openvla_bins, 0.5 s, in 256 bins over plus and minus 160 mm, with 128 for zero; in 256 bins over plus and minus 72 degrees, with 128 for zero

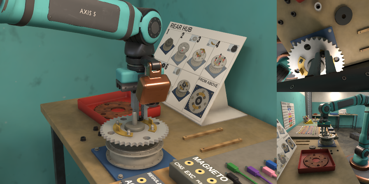R 4 56 876, 0 95 32, 93 -12 35, 12. Base. Camera 438, 0 -95 -32

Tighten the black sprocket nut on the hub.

128 128 128 128 193 150 1 128 128 128
